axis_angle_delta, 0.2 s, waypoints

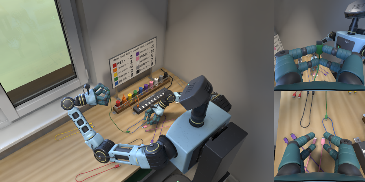R 408 -24 75, 13 70 -71, 98 -18 0, 21, tips 18 -19 131, 19 18 131, -19 19 131, -19 -19 131. L 447 208 467, -35 -94 0, -94 35 0, 10, tips 19 13 108, 19 -13 108, -19 -6 109, -19 6 109. Base. Camera -286 624 1294, 56 -44 -70, -64 -77 -2

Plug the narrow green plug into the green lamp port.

right position: 0.9 0.6 -0.1; rotation: 0.96 0.29 -0.03 0.1; gripper: 2.1; thumb: 0.0 0.0 0.0; index: 0.0 0.0 0.0; middle: 0.0 0.0 0.0; ring: 0.0 0.0 0.0
left position: 0.0 0.0 0.2; gripper: 0.0; thumb: 0.0 -0.1 -0.1; index: 0.0 0.3 -0.2; middle: 0.0 0.4 -0.3; ring: 0.0 -0.5 -0.3
base: 0.0 0.0 0.0
